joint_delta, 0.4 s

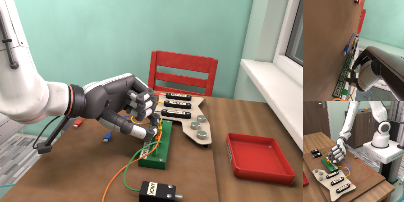R joints 27 19 142 -49 -81 -31, 581 -12 819, 92 0 -39, 3 100 8, 0, tips 23 51 155, 26 80 158, 9 64 89, -15 61 80, -32 60 72. Torso joints 397. Base. Camera 621 -515 1106, -12 91 -40, 99 15 6

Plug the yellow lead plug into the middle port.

R499501500501500499500t504515492i503485491m500500500r500500500l501500500 B500500500
